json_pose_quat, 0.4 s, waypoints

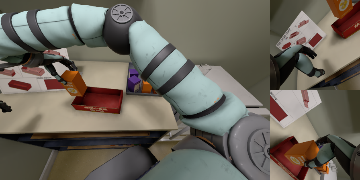R 513 38 235, -17 -26 -95, 83 -55 0, 56, tips 13 3 105, 18 71 105, 4 72 105. L 477 290 162, 0 0 -100, -94 35 0, 49, tips 13 -9 104, 17 -71 105, 3 -70 105. Base. Head -30 43. Camera 137 -40 503, 53 -37 -76, -50 -86 7
{"right": {"position": [0.513, 0.038, 0.235], "rotation": [0.075, 0.871, 0.466, -0.139], "gripper": 0.056, "thumb": [0.013, 0.003, 0.105], "index": [0.018, 0.071, 0.105], "middle": [0.004, 0.072, 0.105]}, "left": {"position": [0.477, 0.290, 0.162], "rotation": [0.001, 0.571, -0.821, 0.000], "gripper": 0.049, "thumb": [0.013, -0.009, 0.104], "index": [0.017, -0.071, 0.105], "middle": [0.003, -0.070, 0.105]}, "base": [0.000, 0.000, 0.000], "head": [-0.527, 0.748]}

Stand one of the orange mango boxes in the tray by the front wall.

{"right": {"position": [0.515, 0.045, 0.170], "rotation": [0.076, 0.871, 0.466, -0.139], "gripper": 0.041, "thumb": [0.013, 0.011, 0.105], "index": [0.018, 0.066, 0.105], "middle": [0.004, 0.069, 0.105]}, "left": {"thumb": [0.012, -0.009, 0.104], "index": [0.017, -0.070, 0.105]}}
